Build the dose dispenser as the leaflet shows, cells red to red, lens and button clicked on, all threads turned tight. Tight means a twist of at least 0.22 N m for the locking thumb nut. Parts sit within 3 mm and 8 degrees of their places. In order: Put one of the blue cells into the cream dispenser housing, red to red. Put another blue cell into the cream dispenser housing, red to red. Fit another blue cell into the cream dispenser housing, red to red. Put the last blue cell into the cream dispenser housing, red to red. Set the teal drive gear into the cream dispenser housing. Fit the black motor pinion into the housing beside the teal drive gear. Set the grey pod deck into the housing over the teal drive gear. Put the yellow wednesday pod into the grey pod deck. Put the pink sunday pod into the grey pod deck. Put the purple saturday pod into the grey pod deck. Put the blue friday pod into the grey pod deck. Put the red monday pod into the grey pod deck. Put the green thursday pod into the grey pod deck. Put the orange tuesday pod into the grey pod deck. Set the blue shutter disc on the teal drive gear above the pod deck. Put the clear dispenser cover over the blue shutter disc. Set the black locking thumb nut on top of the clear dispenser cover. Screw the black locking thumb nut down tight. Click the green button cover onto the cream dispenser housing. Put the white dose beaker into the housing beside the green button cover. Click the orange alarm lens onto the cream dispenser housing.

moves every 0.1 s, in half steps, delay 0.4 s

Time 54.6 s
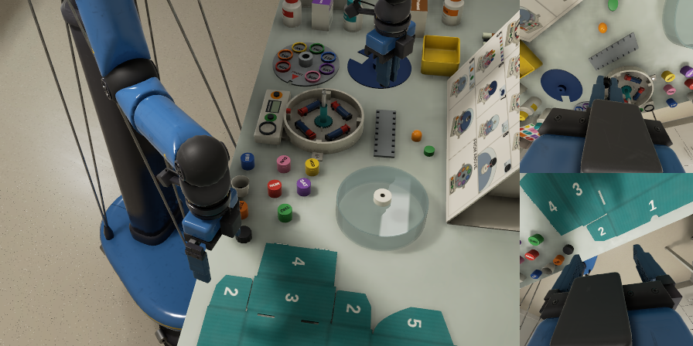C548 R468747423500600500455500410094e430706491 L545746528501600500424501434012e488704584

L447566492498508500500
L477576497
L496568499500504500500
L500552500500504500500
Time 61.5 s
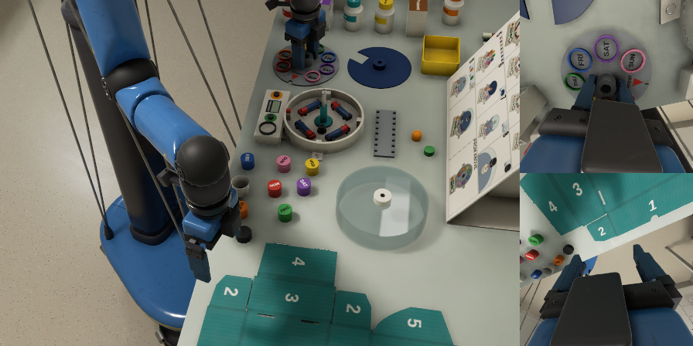C548 R468747423500600500455500410094e430706491 L512778585500600500434500425033e442704620

L500472500500500500490
L500440500500502500500
L500418500500516500500
L500404498500532500500
L502402483500542500500
L505414460500550500500
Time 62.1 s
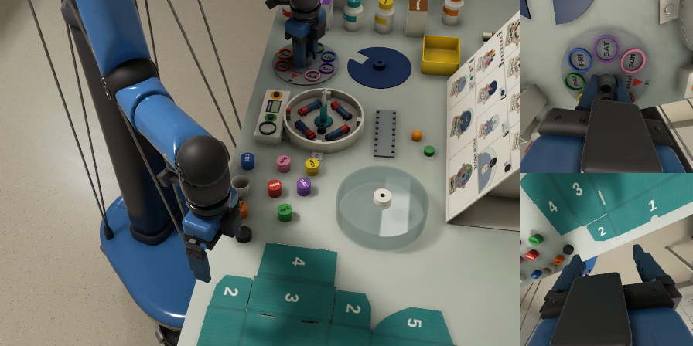C548 R468747423500600500455500410094e430706491 L512773585500600500434500425033e441704620

L511442432500554502500
L515470408500554502500
L515490398500554500500
L515498396498552500500
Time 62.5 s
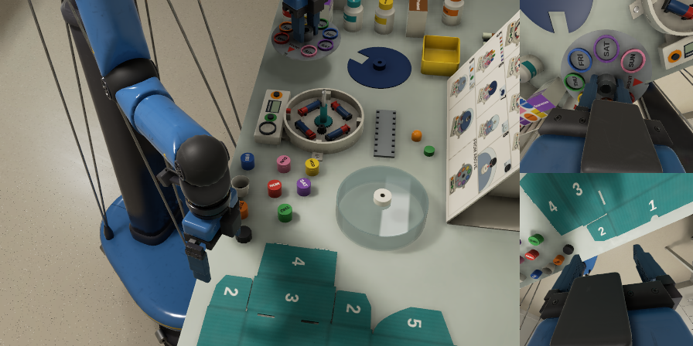C548 R468747423500600500455500410094e430706491 L512753582501600500417501444032e444705620

L515500396498552500500
L515500396498552500500
L514500404498548500500
L513504415500544500500
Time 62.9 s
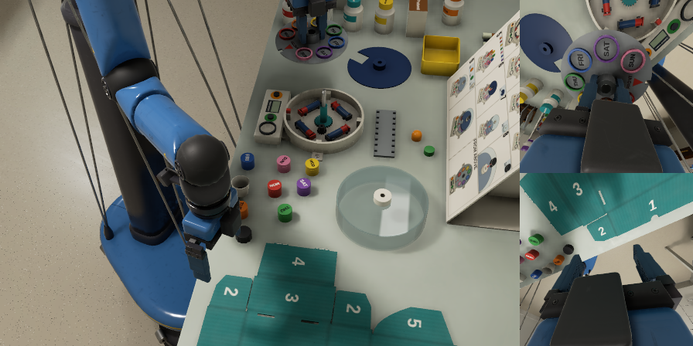C548 R468747423500600500455500410094e430706491 L515747562500600501401500483032e461709613

L509512434500534500500
L506514455498524500500
L503510479
L501502494
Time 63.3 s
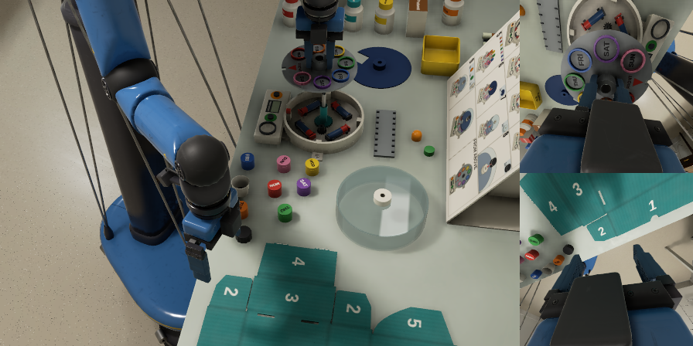C548 R468747423500600500455500410094e430706491 L518747540500600500402500521032e473709600

hold
hold
L500528502
L500556502500502500500
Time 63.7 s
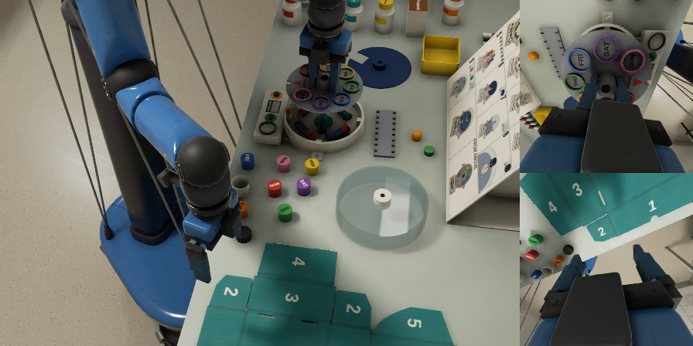C548 R468747423500600500455500410094e430706491 L520750531500600500407500536032e475708595

L500552502
L500534500
L498522500
L498514500
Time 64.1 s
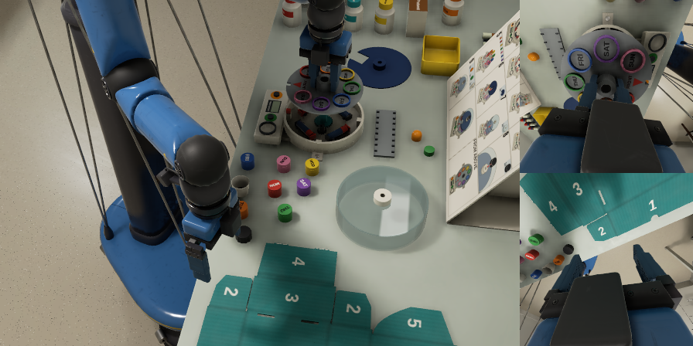C548 R468747423500600500455500410094e430706491 L520754532500600500407499536032e475708596

L500508500
L500508500
L500508500
L500508502
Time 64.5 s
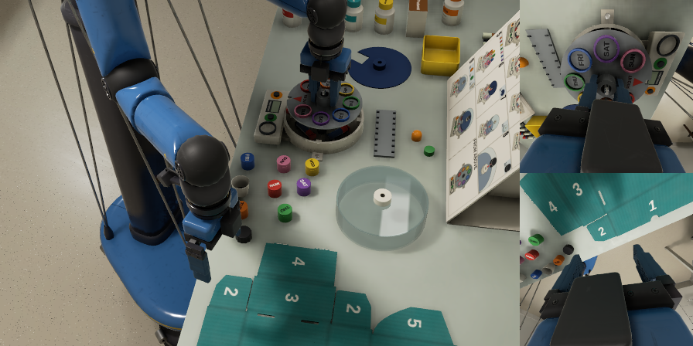C548 R468747423500600500455500410094e430706491 L520762532500600500407500536032e474708597

L500514500
L498518500
L498514500
L500510500
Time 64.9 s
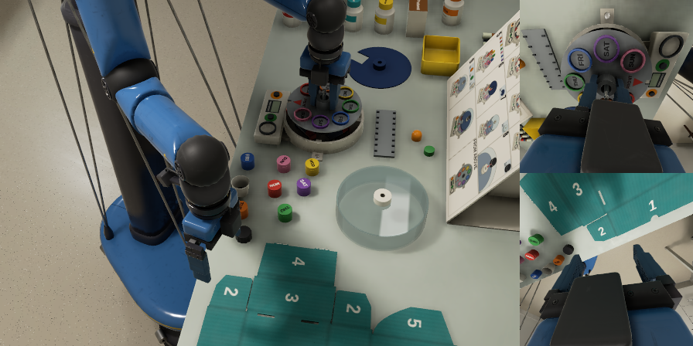C548 R468747423500600500455500410094e430706491 L520764531500600500407500536032e474708597

L500508500
L500508500
L500510500
L500510500
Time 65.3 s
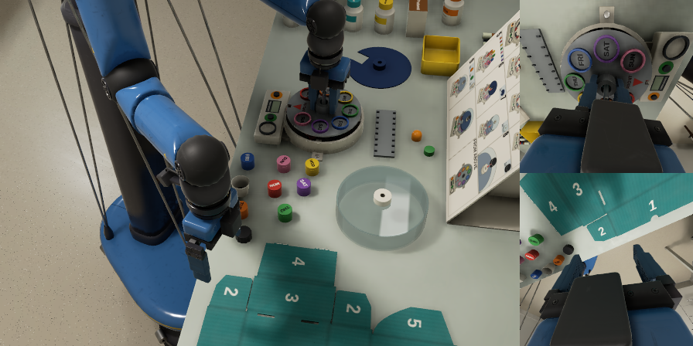C548 R468747423500600500455500410094e430706491 L520767532500600500407500536032e474708597

L500508500
hold
L500502500
hold
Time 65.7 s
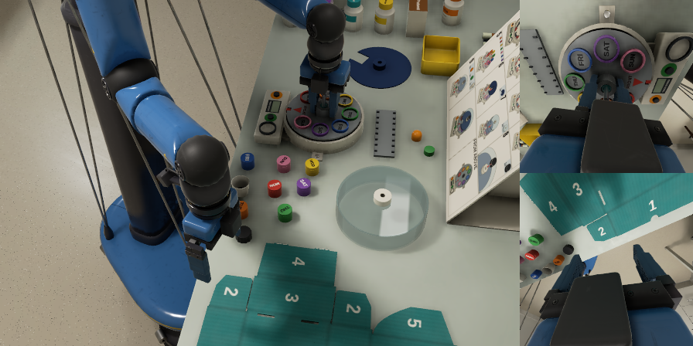C548 R468747423500600500455500410094e430706491 L520770531500600500407500536032e474708597

hold
L500500502500500500512
hold
hold
hold
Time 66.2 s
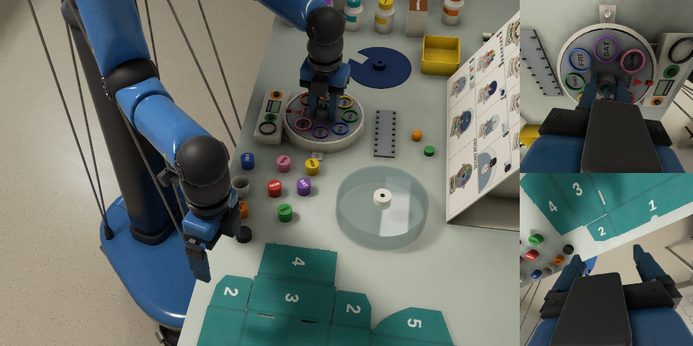C548 R468747423500600500455500410094e430706491 L520771532500600500407500536032e474708597

hold
hold
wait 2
L500474500500498500500
L500446500500494500503
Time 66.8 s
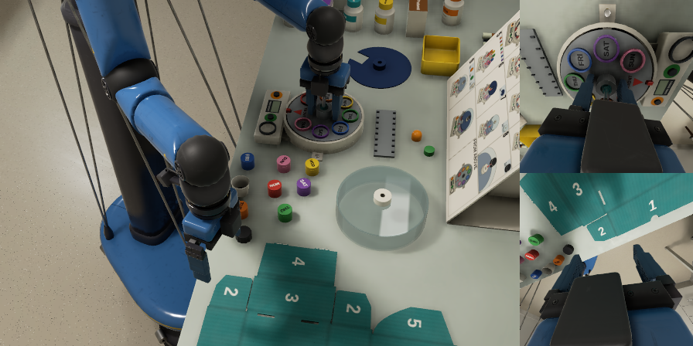C548 R468747423500600500455500410094e430706491 L520771532500600500407500536044e474708597

L500430500500486500500
L500426500500480500500
L500434500500482500500
L500452500500486500500
L500474500500492500500
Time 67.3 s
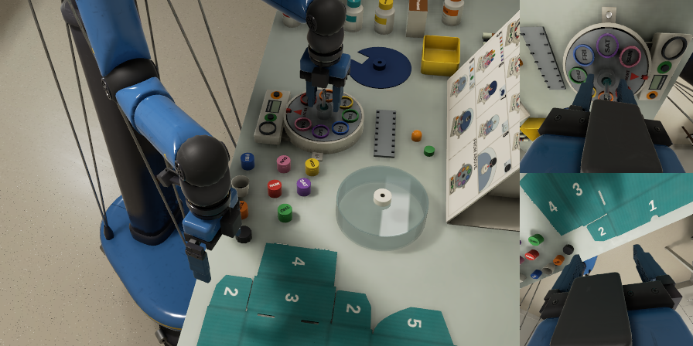C548 R468747423500600500455500410094e430706491 L520761532500600500405500531044e474708597

hold
hold
hold
hold
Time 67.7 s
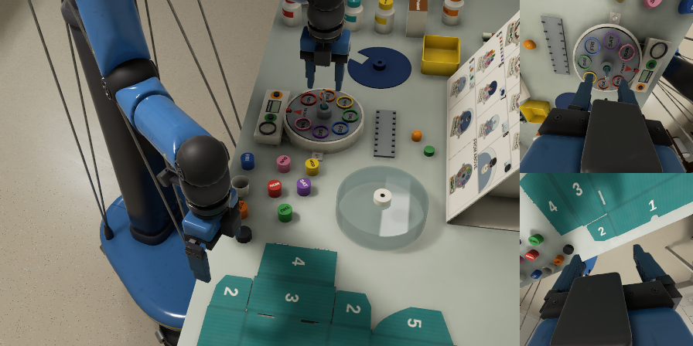C548 R468747423500600500455500410094e430706491 L520750532500600500402501521047e475708596

hold
B500498495
B500494482
B500488464
B501483450
B501480443
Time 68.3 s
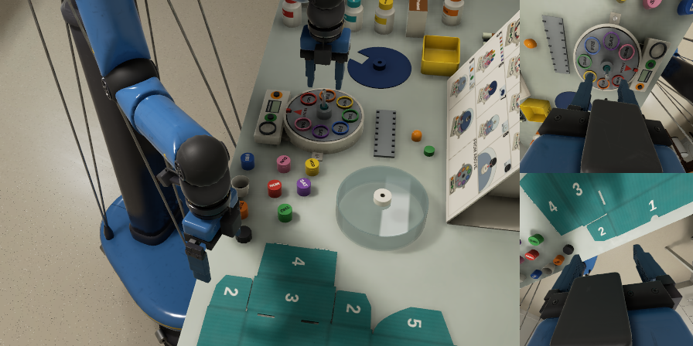C548 R467747423500600500455500411094e430706490 L520750531500600500402500521047e475708595

B501480444
B500482451
B500488466
B500495484
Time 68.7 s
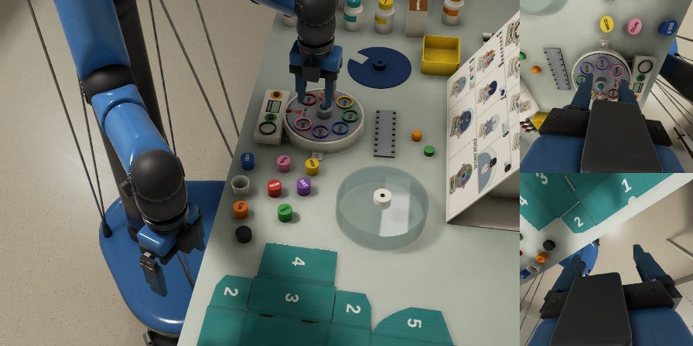C548 R444747412500600500443500418094e416706485 L511750512500600500406500535047e475708582

hold
hold
L505500503
hold
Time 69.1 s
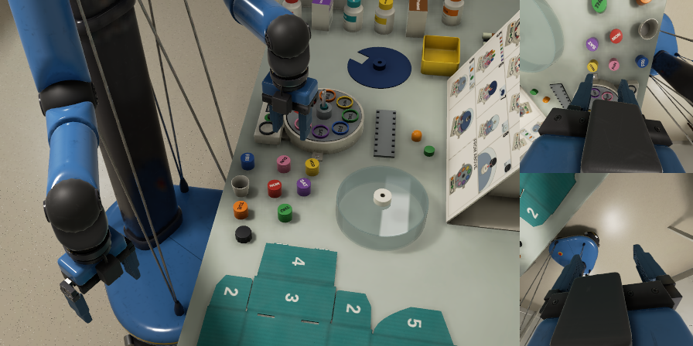C548 R423747405501600501434501425094e404706481 L500750497501600500411501545047e474708571

hold
hold
hold
hold
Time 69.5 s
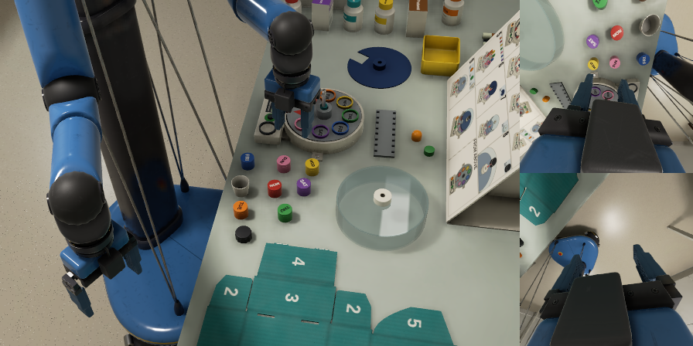C548 R425746406500600500434500424094e405706481 L502750499500600500410500544047e474708572

hold
L521504501500498500500
L538510497500496500500
L542528494500492500500
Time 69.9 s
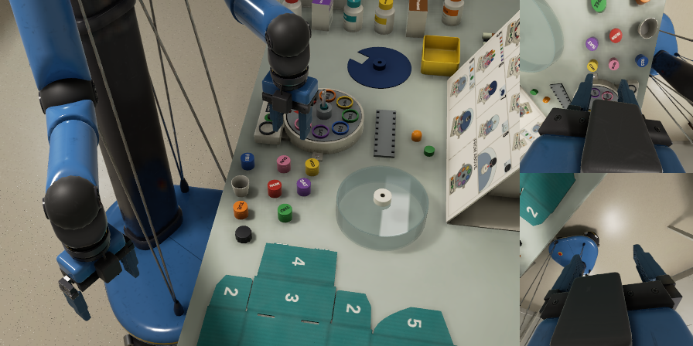C548 R424747406500600500434500425094e404706481 L501750498500600500410500545047e474708572

L538548495500492500500
L525556500500492500500
L511554502500492500500
L502546501
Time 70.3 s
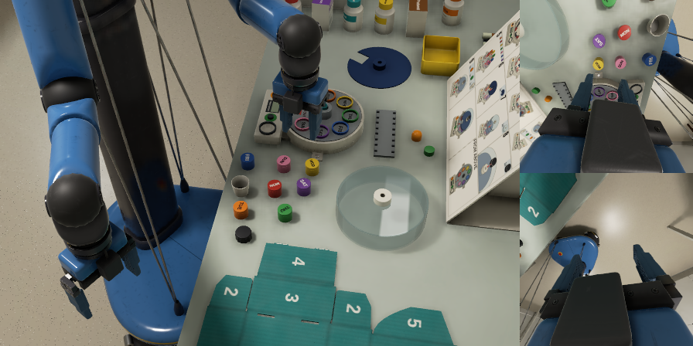C548 R424747406500600500434500425094e405706481 L508753498500600500409500541047e476708570

L498534500500498500500
L498518500500498500500
hold
hold
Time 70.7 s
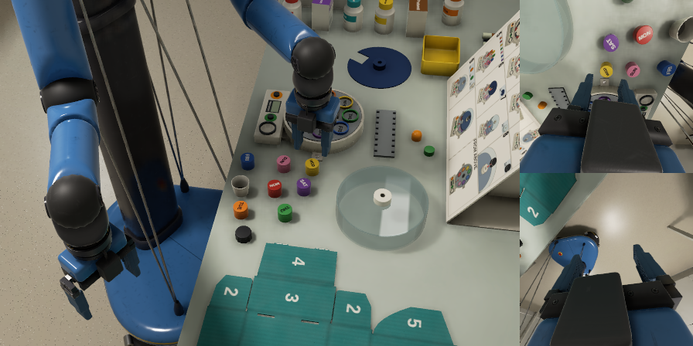C548 R424747406500600500434500425094e405706481 L512765498500600500407500537047e477708569

hold
L500520500
L501540498
L501542498
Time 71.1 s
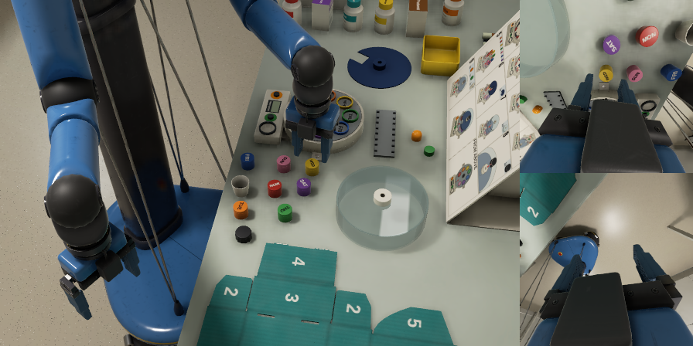C548 R424747406500600500434500425094e404706481 L511767498500600500407500536047e477708570

L500534498
L500520500
hold
hold
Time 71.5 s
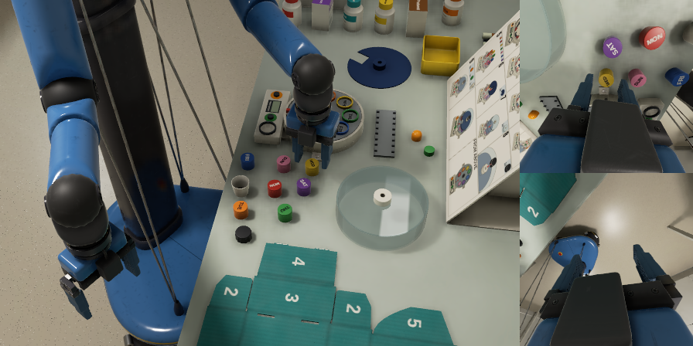C548 R424747406500600500434500425094e405706481 L512774497500600500407499536047e477707569

L498498500500500498477
hold
L500500500
hold
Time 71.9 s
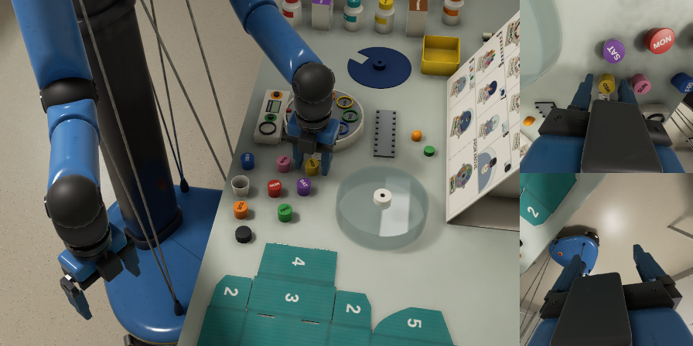C548 R424747406500600500434500425094e405706481 L512777497500600500407500536047e477707569

hold
L500500502500500500495
hold
L500500500
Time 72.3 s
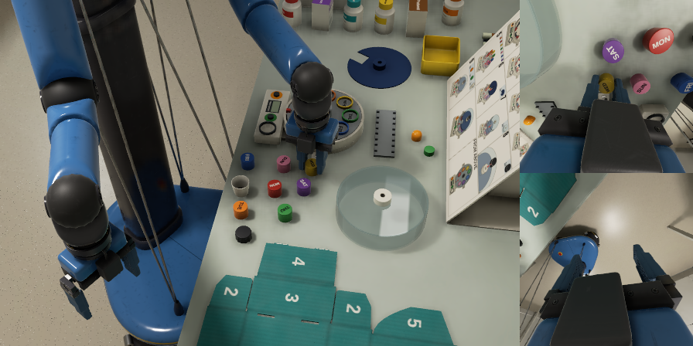C548 R424747406500600500434500425094e405706481 L512777497500600500407500536027e477707569

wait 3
L500472500
L500440500
L500418500
L501406504500498502500
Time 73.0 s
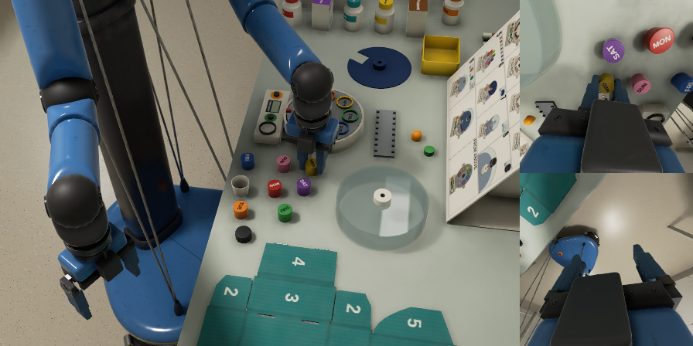C548 R424747406500600500434500425094e405706481 L512777497500600500407500536027e477707569

L509404521
L520416541500498500500
L532446566
L541476587502498501500
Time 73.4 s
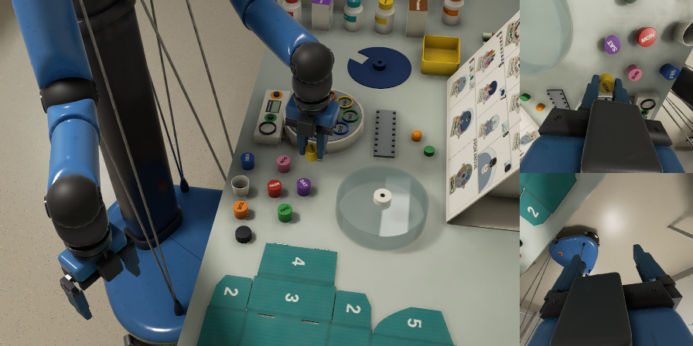C548 R424747406500600500434500425094e405706481 L512760498500600500407500536027e477708570

L545492594
L545500596500498500500
L545506596
L542514593501498498500
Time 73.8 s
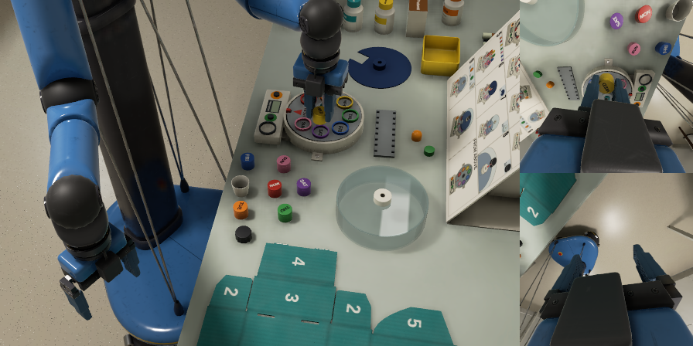C548 R424747406500600500434500425094e404706481 L518747511500600500406500534027e475708576

L536534576
L525552554502498500500
L515556529
L505550511
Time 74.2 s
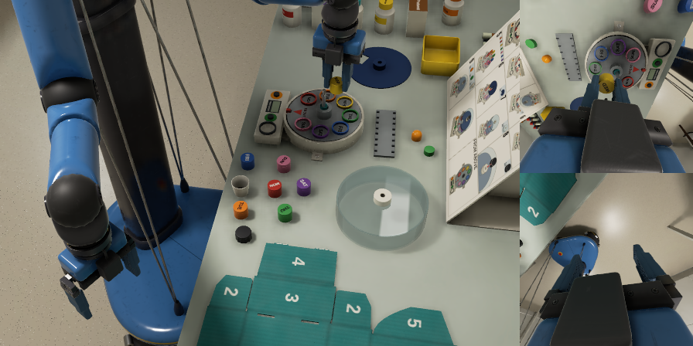C548 R424747406500600500434500425094e405706481 L528748532500600499406500533027e470709584

L501528504
hold
L500500500
L500500500500498500500
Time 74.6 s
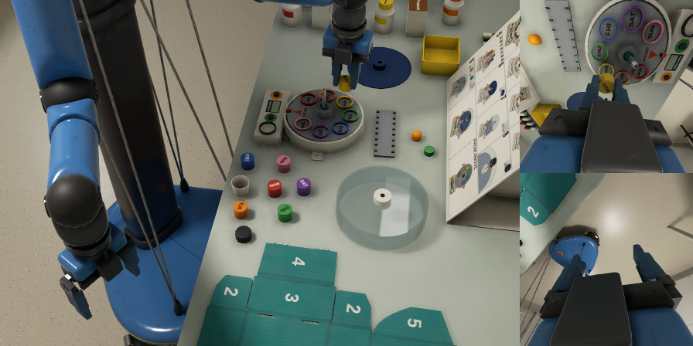C548 R424747406500600500434500425094e404706481 L532759539500600500405500532027e467709586

hold
hold
hold
hold
hold
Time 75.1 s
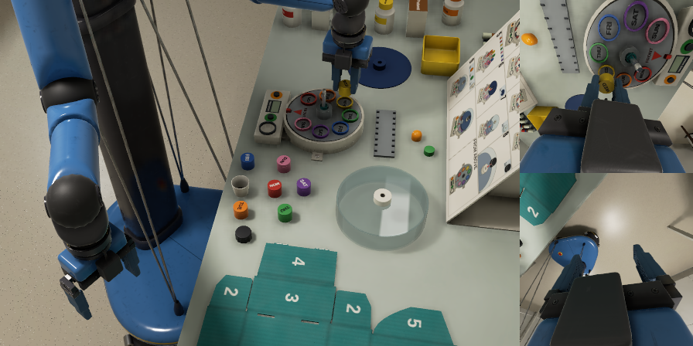C548 R424747406500600500434500425094e404706481 L532760540500600500405500531027e467709586

L500498498
hold
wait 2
L500516500
L500530500
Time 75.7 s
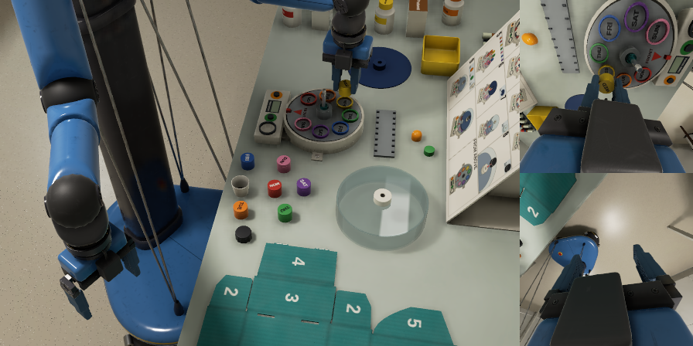C548 R424747406500600500434500425094e405706481 L532760539500600500405500531027e467709586

L498526500
L498516500
L500512500
L500510500
L500508500
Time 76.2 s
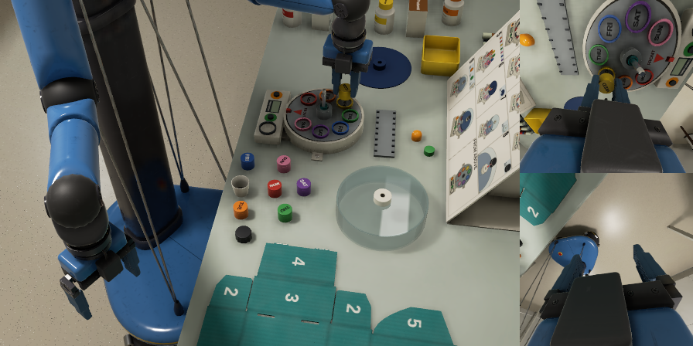C548 R424747406500600500434500425094e405706481 L532764539500600500405500531027e467709586

L500508500
L500506500
L500504502
hold
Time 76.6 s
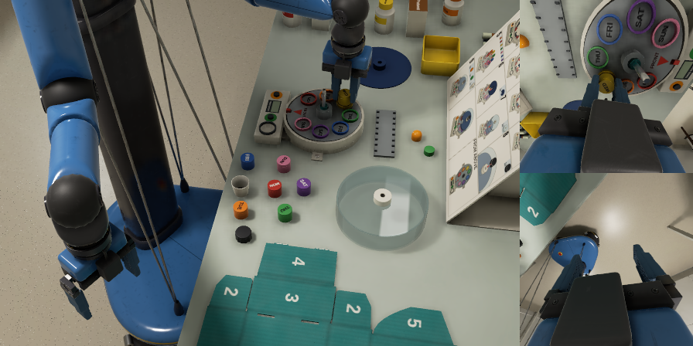C548 R424747406500600500434500425094e405706481 L531767539500600500405500531027e467709586

hold
L500500500
hold
L500500500500500500513
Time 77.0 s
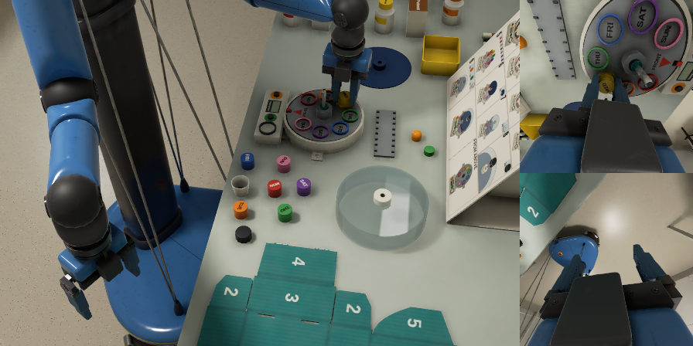C548 R424747406500600500434500425094e405706481 L532768539500600500405500531027e467709586

hold
hold
hold
hold
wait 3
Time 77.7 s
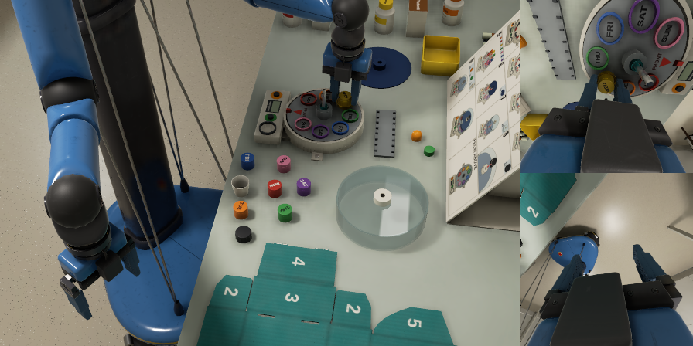C548 R424747406500600500434500425094e405706481 L532768539500600500405500531040e467709586

L500472500
L497442497500500500506
L487426487500498500500
L473422471500496500500
L456444451500496500500
L441472432500494500500
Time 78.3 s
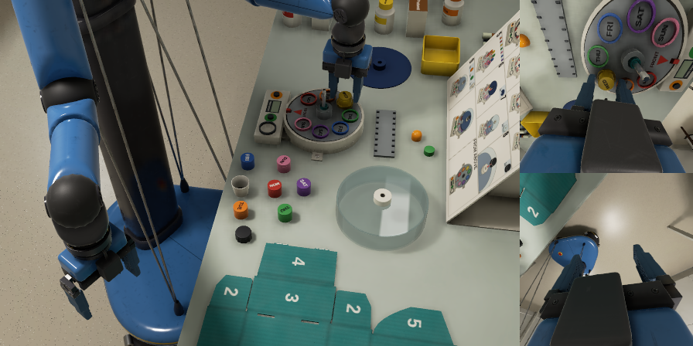C548 R424747406500600500434500425094e405706481 L531762539500600500405500531040e467709586

L433490423500494500500
L428498422500494502500
L428500422
L430502422498496500500
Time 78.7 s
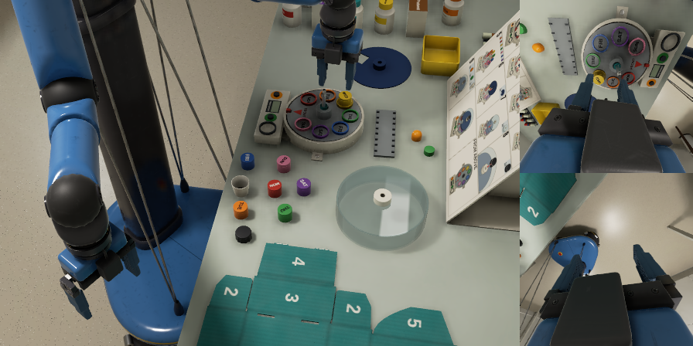C548 R424747406500600500434500425094e405706481 L522750529501600500404501528046e468709586

L433516425498494500500
L438530430499494502500
L456552451499494502500
L475568473
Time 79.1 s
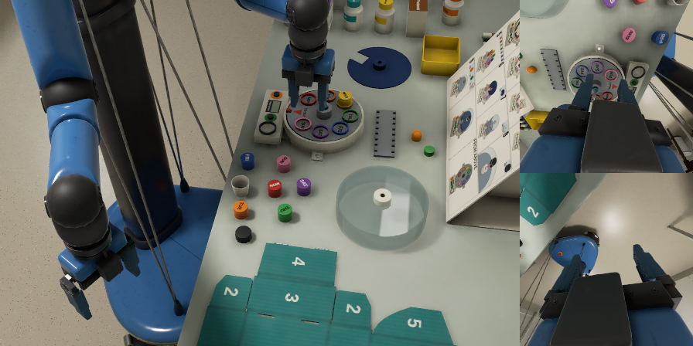C548 R424747406500600500434500425094e405706481 L507750512501600500403501524046e471709581

L489564490500498500500
L498550499500498500500
L500528500498498500500
hold
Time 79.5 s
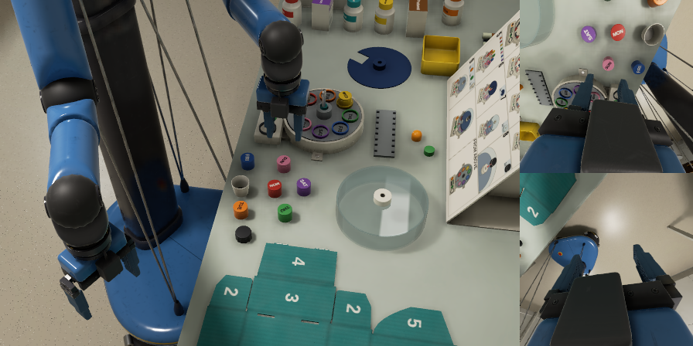C548 R424747406500600500434500425094e405706481 L497760501500600500402500520046e472709576

hold
hold
L500522500
L502542500
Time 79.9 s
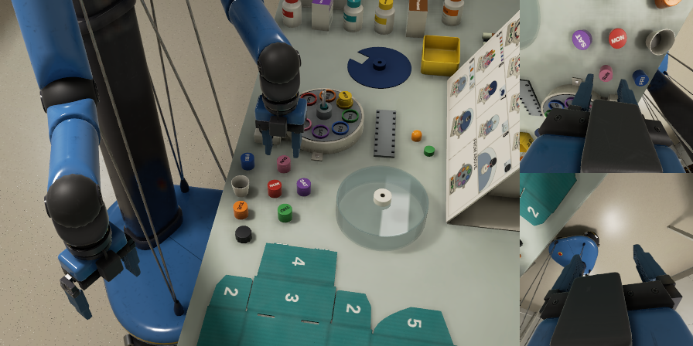C548 R424747406500600500434500425094e405706481 L497767500500600500402500519046e472709577

L502542500
L500534500
L500520500
hold
hold
